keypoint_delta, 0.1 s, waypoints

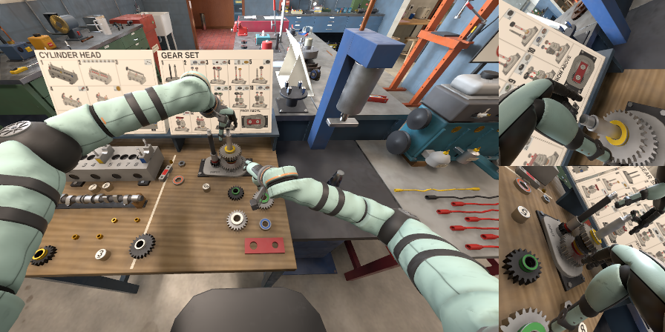R 14 463 348, -1 96 28, -53 -24 81, 81, tips 13 -11 103, 20 89 104, 6 90 105. L -73 356 476, 1 100 0, -48 1 -88, 56, tips 12 5 105, 16 -85 105, 4 -41 81. Base. Head -1 41. Camera 548, 0 75 66, 100 0 0

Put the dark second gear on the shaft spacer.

R500500500501499499501500500t500500500i500500500m500500500 L502500500495500494501501502t500505498i498496499m501505481 B500499500 E499499
